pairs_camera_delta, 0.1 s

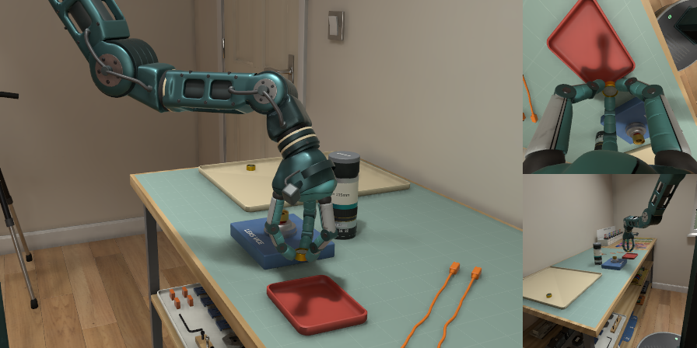R 64 117 911, -1 96 29, -70 -22 69, 19, tips 0 -17 152, 16 9 152, -16 9 152. Base. Camera 447, 0 -96 -28

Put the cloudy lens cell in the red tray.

position x=+5 y=+27 z=-26 rotation rx=-0.4 ry=+1.8 rz=+0.1 grip=-15 thumb thumb_x=+0 thumb_y=+12 thumb_z=-6 index index_x=-16 index_y=-9 index_z=-9 middle middle_x=+15 middle_y=-9 middle_z=-8 | base forward=+0 left=+0 turn_left=+0.0
